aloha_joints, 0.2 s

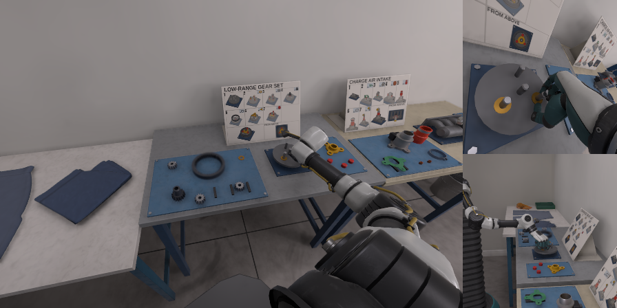R joints 0 56 82 23 -62 63, 409 -656 38, 5 -1 -100, 52 -85 4, 12, tips 18 27 107, 18 64 109, 6 44 68, -10 41 61, -22 40 54. Torso joints 401. Base. Head -33 43. Camera 65 -52 640, 61 -39 -69, -54 -84 0
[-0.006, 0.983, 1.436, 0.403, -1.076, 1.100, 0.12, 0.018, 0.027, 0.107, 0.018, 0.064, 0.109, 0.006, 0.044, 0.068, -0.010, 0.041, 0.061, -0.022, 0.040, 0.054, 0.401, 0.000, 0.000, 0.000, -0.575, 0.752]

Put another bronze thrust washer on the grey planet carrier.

[-0.002, 0.969, 1.425, 0.391, -1.068, 1.095, 0.00, 0.018, 0.030, 0.106, 0.018, 0.061, 0.107, 0.006, 0.044, 0.068, -0.010, 0.041, 0.060, -0.021, 0.040, 0.054, 0.401, 0.000, 0.000, 0.000, -0.574, 0.752]
